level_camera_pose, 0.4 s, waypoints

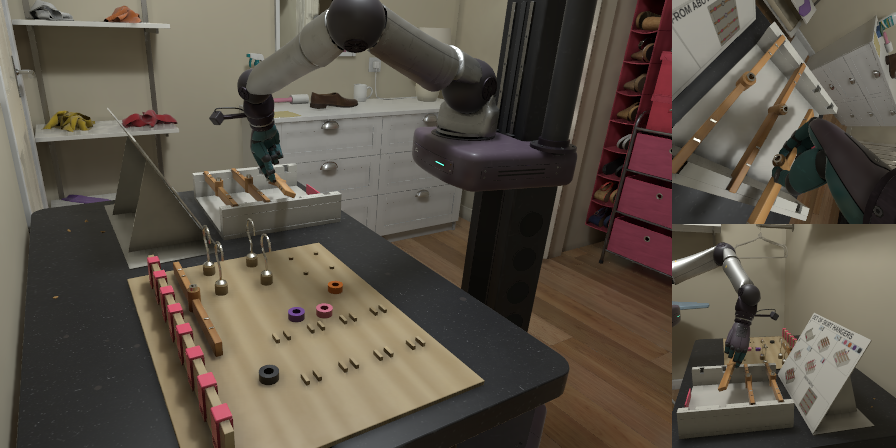R -153 364 1200, 36 91 -21, -30 32 90, 8, tips 15 30 124, 15 61 125, 7 45 63, -10 43 56, -22 41 51. Base. Camera 1223, 1 37 93, 100 -3 0
R462591550536591479470532590008t500500500i500500500m500500500r500500500l500500500 B500500500

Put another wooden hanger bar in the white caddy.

R462585551531593479468531589000t501511497i502489497
